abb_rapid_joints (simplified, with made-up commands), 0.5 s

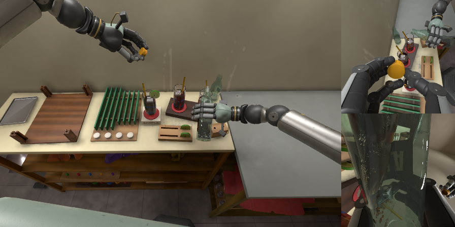R joints 54 45 -77 85 -24 36 25, 570 -30 169, 8 97 -25, -33 26 91, 0, tips 0 -7 141, 23 -1 142, 0 5 145, -23 -1 141. L joints 88 56 -72 90 -62 21 138, 654 196 381, 32 -67 -67, -95 -20 -25, 25, tips 0 18 144, 23 -15 146, 0 -25 146, -23 6 140. Torso joints 863. Base. Head 8 52. Camera 131 11 722, 61 9 -79, 14 -99 0
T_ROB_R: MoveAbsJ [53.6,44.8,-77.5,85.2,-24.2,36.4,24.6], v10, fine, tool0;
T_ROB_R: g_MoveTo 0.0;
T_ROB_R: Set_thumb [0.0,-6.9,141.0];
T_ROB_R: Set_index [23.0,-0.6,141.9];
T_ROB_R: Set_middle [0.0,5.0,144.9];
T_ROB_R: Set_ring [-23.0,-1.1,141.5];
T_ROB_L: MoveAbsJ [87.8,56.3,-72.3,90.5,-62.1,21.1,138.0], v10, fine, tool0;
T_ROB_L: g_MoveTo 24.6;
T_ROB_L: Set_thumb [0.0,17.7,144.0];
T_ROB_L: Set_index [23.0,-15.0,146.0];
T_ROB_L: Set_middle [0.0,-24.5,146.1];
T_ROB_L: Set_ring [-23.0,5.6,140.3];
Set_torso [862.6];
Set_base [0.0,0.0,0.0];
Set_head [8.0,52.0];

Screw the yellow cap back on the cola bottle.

T_ROB_R: MoveAbsJ [53.8,44.9,-77.5,85.4,-24.5,36.2,24.8], v10, fine, tool0;
T_ROB_R: Set_thumb [0.0,16.3,126.7];
T_ROB_R: Set_index [23.0,-8.6,138.6];
T_ROB_R: Set_middle [0.0,-9.0,138.1];
T_ROB_R: Set_ring [-23.0,-8.4,138.5];
T_ROB_L: g_MoveTo 9.8;
T_ROB_L: Set_thumb [0.0,-4.1,133.9];
T_ROB_L: Set_index [23.0,0.7,139.1];
T_ROB_L: Set_middle [0.0,-5.2,139.8];
T_ROB_L: Set_ring [-23.0,5.7,140.3];
Set_head [8.2,52.0];
